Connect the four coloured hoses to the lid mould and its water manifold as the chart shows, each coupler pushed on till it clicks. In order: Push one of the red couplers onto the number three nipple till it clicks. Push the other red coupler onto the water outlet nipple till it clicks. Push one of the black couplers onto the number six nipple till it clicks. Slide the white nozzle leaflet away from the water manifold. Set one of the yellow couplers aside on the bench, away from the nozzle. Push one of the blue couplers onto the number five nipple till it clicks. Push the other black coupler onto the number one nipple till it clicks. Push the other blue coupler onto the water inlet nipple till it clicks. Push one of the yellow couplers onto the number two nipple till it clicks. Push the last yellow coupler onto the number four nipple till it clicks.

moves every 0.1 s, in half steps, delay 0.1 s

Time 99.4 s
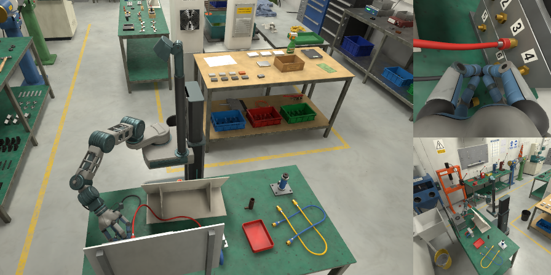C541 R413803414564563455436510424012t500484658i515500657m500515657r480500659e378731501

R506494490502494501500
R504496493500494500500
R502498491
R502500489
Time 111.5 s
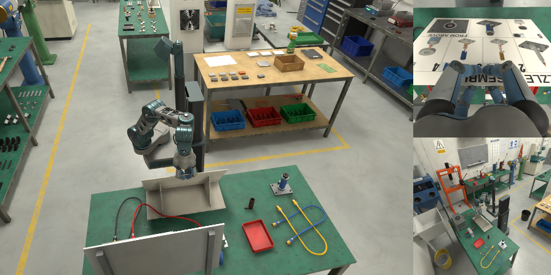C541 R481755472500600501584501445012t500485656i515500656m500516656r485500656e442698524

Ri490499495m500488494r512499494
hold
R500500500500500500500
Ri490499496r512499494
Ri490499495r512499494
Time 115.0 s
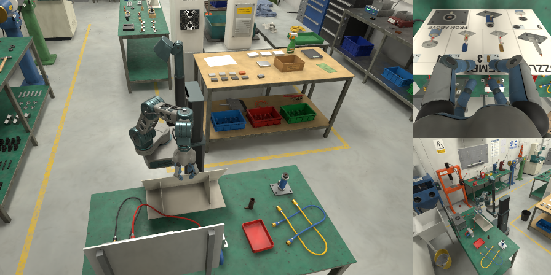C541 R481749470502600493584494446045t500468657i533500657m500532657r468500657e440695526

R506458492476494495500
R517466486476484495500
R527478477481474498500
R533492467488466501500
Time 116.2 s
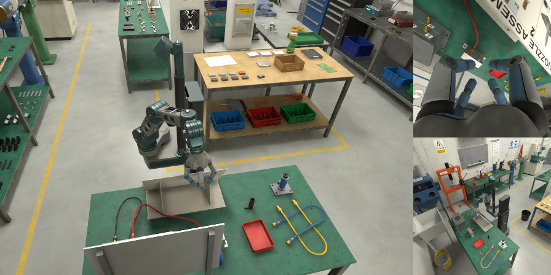C541 R502742450515595473598489516045t500468657i533500657m500532657r468500657e447697521

R539526476494458508500
R532538486494458510500
R527548493497460511500
R531554499499460513500
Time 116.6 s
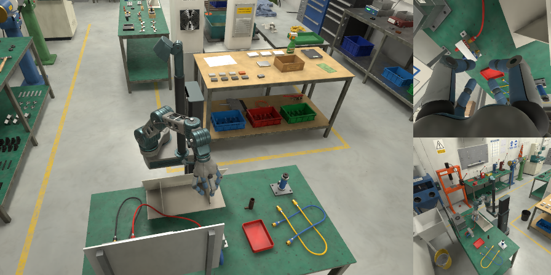C541 R510749445516595474589497546045t500468657i533500657m500532657r468500657e453701515

R529556499499458513500
R527556500499458513500
R527554502499458513500e525526484
R529554501499458513500
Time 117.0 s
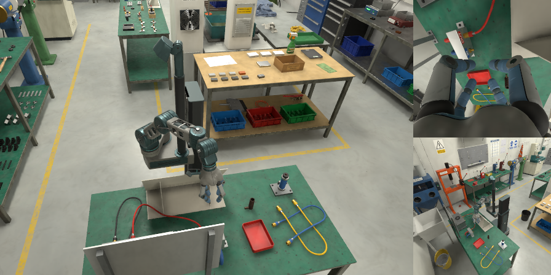C541 R516761445514597479571505571045t500468657i533500657m500532657r468500657e458705512

R527556500500460510500
R524550498500464510500
R521542501500468508500
R517530502501478506500
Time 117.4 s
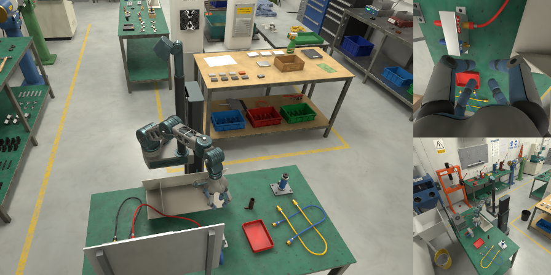C541 R521772445511598483547510588045t500468657i533500657m500532657r468500657e463711508

R508518500500486502500
R504508499
hold
hold
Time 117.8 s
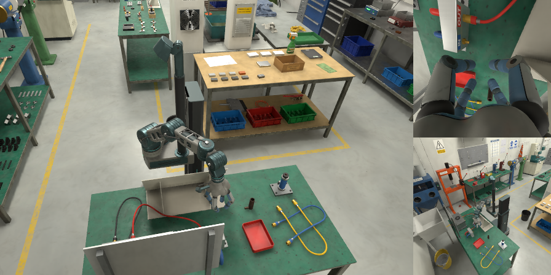C541 R523776445511598484539510592045t500468657i533500657m500532657r468500657e466713507

hold
B499500500
B494500500
B486500500
B477500500
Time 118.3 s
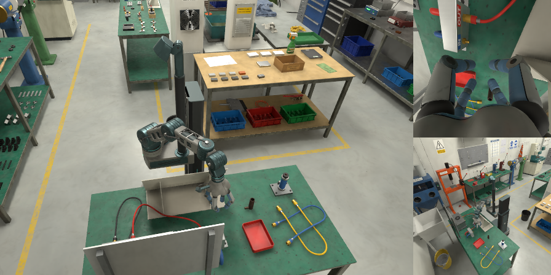C541 R524776445511598484539510592045t500468657i533500657m500532657r468500657e466713507

B469500500
B461500500
B454500500
B448500500
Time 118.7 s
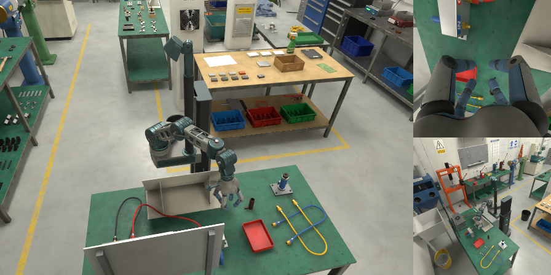C541 R537776448511598484539510592045t500468657i533500657m500532657r468500657e479713510

B443500500
B438500500
B434500500
B432500500
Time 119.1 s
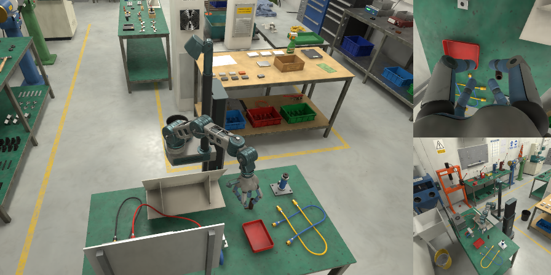C541 R561776453511598484539510592045t500468657i533500657m500532657r468500657e504713515

B432500500
B432500500
B432500500
B435500500
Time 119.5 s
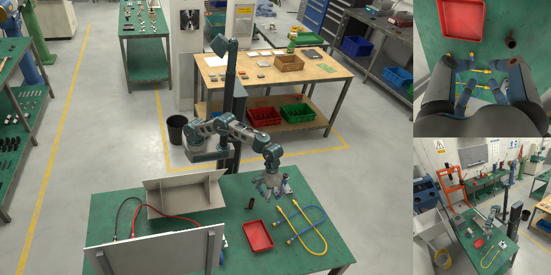C541 R591776460511598484539510592045t500468657i533500657m500532657r468500657e533713522

B439500500
B443500500
B448500500
B455500500
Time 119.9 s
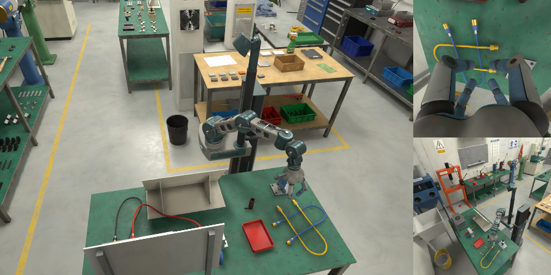C541 R617776466511598484539510592045t500468657i533500657m500532657r468500657e560713528

B462500500
B470500499
B478500500
B487500500
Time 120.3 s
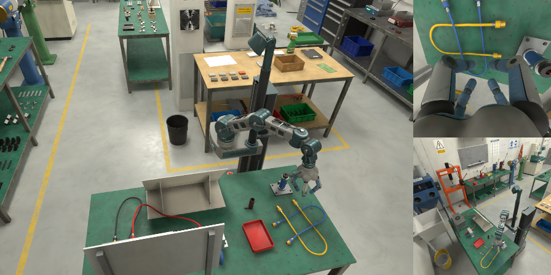C541 R634776469511598484539511591045t500468657i533500657m500532657r468500657e577713532

B495500500
hold
hold
hold
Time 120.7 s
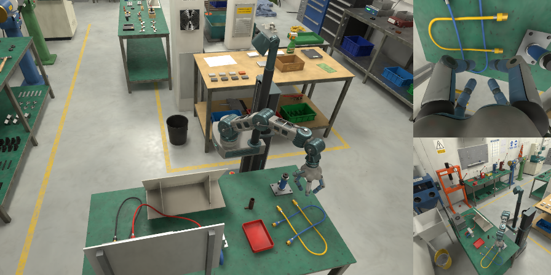C541 R638776470511598484539510591045t500468657i533500657m500532657r468500657e580713532

hold
R499506502
R497516505
R496530509502500501500
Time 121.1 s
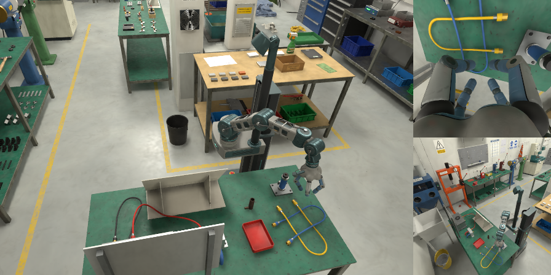C541 R637776470511598484539510591045t500468657i533500657m500532657r468500657e580713532

R497542513503500503500
R496556515503500503500
R495564520505500503500
R494560518505500503500
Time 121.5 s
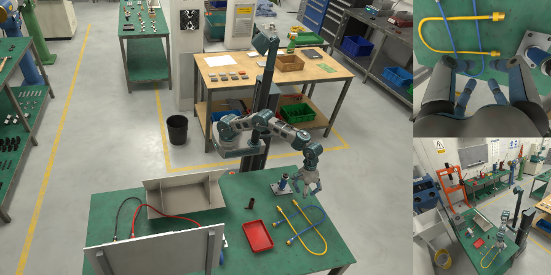C541 R637785473509599486539510592045t500468657i533500657m500532657r468500657e579714532

R496548515503500503500
R497534511
R498522507
hold
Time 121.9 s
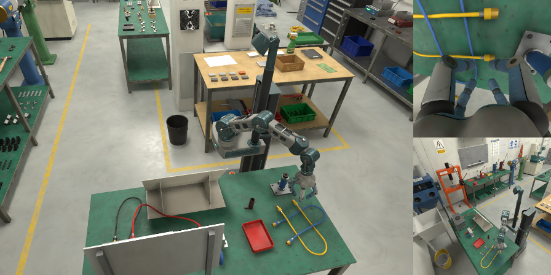C541 R636796476507599488539508592045t500468657i533500657m500532657r468500657e580716532

hold
hold
hold
hold
R498508500505500503500
